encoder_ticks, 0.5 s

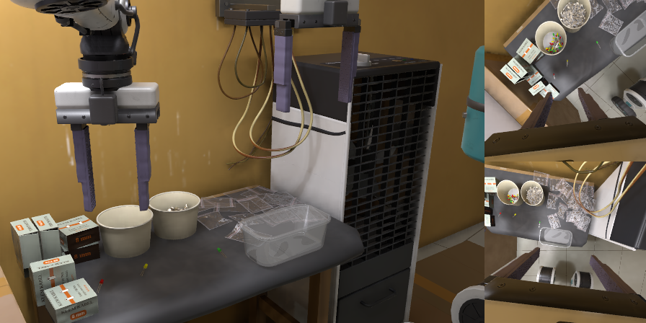R joints 89 5 -88 84 -91 92 -101, 438 41 272, 0 0 -100, 0 -100 0, 128. L joints 72 62 -85 90 -98 80 -4, 470 385 157, -1 0 -100, -53 -85 0, 65. Torso joints 98. Camera -177 616 441, 78 -54 -32, -57 -82 1
3065,2107,1049,3004,1014,3096,897,128,2866,2759,1086,3077,929,2958,2006,65,98

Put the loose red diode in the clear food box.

3065,2107,1049,3004,1015,3096,897,128,2793,2639,1074,2843,915,2853,1893,20,98
